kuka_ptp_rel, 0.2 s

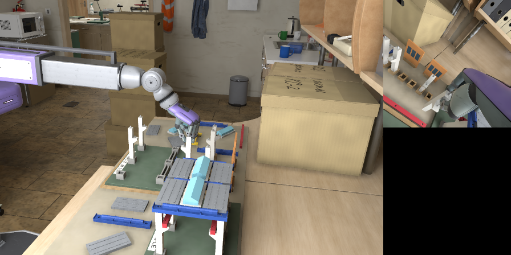R joints -9 87 230 -1 -51 2, 859 145 209, -1 0 -100, 99 13 -1, 0, tips 15 37 121, 16 62 122, 7 33 70, -8 29 64, -17 31 56. Torso joints 694. Base. Camera 1170 -822 673, -27 88 -38, 95 30 2

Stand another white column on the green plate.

PTP_REL {A1 -0.20, A2 -0.01, A3 -43.9, A4 -0.40, A5 0.20, A6 0.30}
